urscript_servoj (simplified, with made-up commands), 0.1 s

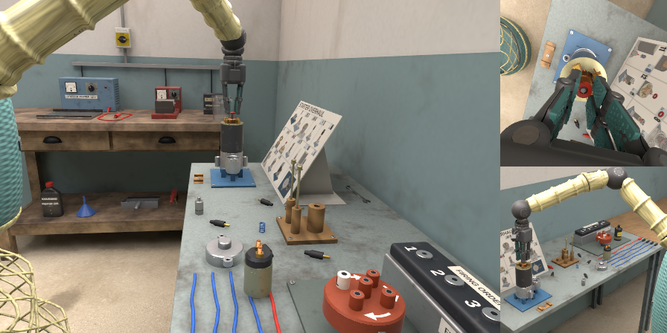R joints 130 17 48 83 -47 -73 -26, 823 -34 248, 0 0 -100, 95 -32 0, 19. Torso joints 564. Base. Camera 242 -1065 392, 52 81 -29, 85 -53 3
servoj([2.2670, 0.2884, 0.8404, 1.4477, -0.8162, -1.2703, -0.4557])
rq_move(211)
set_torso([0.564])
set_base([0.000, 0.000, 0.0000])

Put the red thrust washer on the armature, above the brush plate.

servoj([2.2613, 0.2881, 0.8332, 1.4582, -0.8210, -1.2529, -0.4510])
rq_move(255)
set_base([0.000, 0.000, -0.0003])
